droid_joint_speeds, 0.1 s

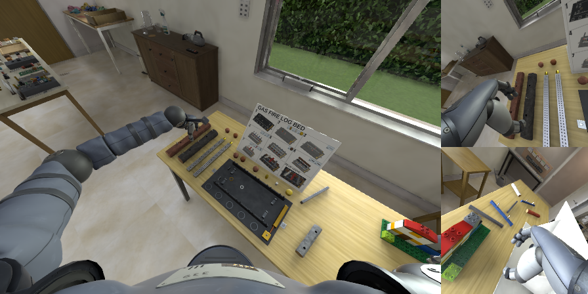R joints 26 103 -90 95 59 -53 146, 128 -710 149, -1 -1 -100, -60 -80 2, 55, tips 15 12 124, 23 82 125, 7 82 125, -10 40 66, -21 39 60. L joints 61 32 -73 85 38 -63 50, 643 131 218, 0 0 -100, -99 11 0, 54, tips 15 -12 124, 24 -81 126, 6 -81 125, -10 -40 66, -21 -39 60. Torso joints 842. Base. Head 0 52. Camera 126 0 767, 62 0 -78, 0 -100 0

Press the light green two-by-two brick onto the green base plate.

done
